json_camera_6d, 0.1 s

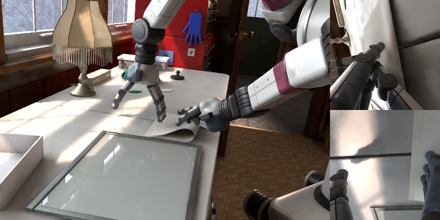R -80 -1 972, -14 94 32, 97 20 -16, 126, tips 0 -75 145, 23 74 147, 0 74 147, -23 73 147. L 70 42 950, -62 27 74, 29 95 -10, 0, tips 0 -27 139, 23 -9 155, 0 -41 157, -23 -9 155. Camera 1080, 9 -95 -31
{"right": {"position": [-0.080, -0.001, 0.972], "rotation": [0.219, -0.285, 0.933, 0.965, 0.204, -0.164], "gripper": 0.126, "thumb": [0.000, -0.075, 0.145], "index": [0.023, 0.074, 0.147], "middle": [0.000, 0.074, 0.147], "ring": [-0.023, 0.073, 0.147]}, "left": {"position": [0.070, 0.042, 0.950], "rotation": [0.729, -0.153, 0.667, 0.293, 0.951, -0.103], "gripper": 0.000, "thumb": [0.000, -0.027, 0.139], "index": [0.023, -0.009, 0.155], "middle": [0.000, -0.041, 0.157], "ring": [-0.023, -0.009, 0.155]}}

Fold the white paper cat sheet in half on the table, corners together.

{"right": {"position": [-0.079, 0.010, 0.976], "rotation": [0.219, -0.285, 0.933, 0.965, 0.202, -0.165], "gripper": 0.126, "thumb": [0.000, -0.075, 0.145], "index": [0.023, 0.074, 0.147], "middle": [0.000, 0.074, 0.147], "ring": [-0.023, 0.073, 0.147]}, "left": {"position": [0.070, 0.042, 0.951], "rotation": [0.729, -0.153, 0.667, 0.293, 0.951, -0.103], "gripper": 0.000, "thumb": [0.000, -0.038, 0.131], "index": [0.023, -0.010, 0.155], "middle": [0.000, -0.018, 0.157], "ring": [-0.023, -0.010, 0.155]}}
